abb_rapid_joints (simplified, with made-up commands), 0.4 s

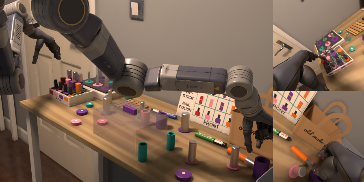R joints 6 48 65 68 -16 -69 -62, 524 -511 72, -6 -10 -99, 99 -14 -5, 16, tips 15 25 124, 16 69 125, 6 43 74, -10 40 66, -21 39 60. L joints 28 17 18 119 22 -107 -35, 382 378 192, 0 0 -100, -100 0 0, 96, tips 15 12 123, 21 -106 124, 4 -106 125, -13 -107 122, -28 -104 102. Torso joints 647. Base. Camera -339 -859 539, 68 66 -33, 70 -71 2
T_ROB_R: MoveAbsJ [6.2,47.9,65.0,67.7,-15.8,-68.6,-61.9], v10, fine, tool0;
T_ROB_R: g_MoveTo 16.2;
T_ROB_R: Set_thumb [15.0,24.8,124.1];
T_ROB_R: Set_index [15.6,68.7,124.8];
T_ROB_R: Set_middle [6.2,43.3,74.1];
T_ROB_R: Set_ring [-9.8,40.4,66.1];
T_ROB_R: Set_little [-21.5,39.1,59.6];
T_ROB_L: MoveAbsJ [28.3,16.7,18.2,119.1,21.9,-107.0,-35.2], v10, fine, tool0;
T_ROB_L: g_MoveTo 96.0;
T_ROB_L: Set_thumb [15.0,12.0,123.1];
T_ROB_L: Set_index [21.1,-105.7,124.2];
T_ROB_L: Set_middle [4.0,-106.2,125.3];
T_ROB_L: Set_ring [-12.6,-106.9,121.5];
T_ROB_L: Set_little [-28.1,-104.4,102.2];
Set_torso [646.9];
Set_base [0.0,0.0,0.0];

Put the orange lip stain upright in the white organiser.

T_ROB_R: MoveAbsJ [8.5,45.6,65.0,59.9,-14.0,-60.8,-62.1], v150, fine, tool0;
T_ROB_R: g_MoveTo 16.3;
T_ROB_R: Set_thumb [15.2,24.7,124.1];
T_ROB_R: Set_index [15.5,68.8,124.8];
T_ROB_R: Set_middle [6.0,43.3,73.5];
T_ROB_R: Set_ring [-9.8,40.6,65.8];
T_ROB_R: Set_little [-21.2,39.2,59.5];
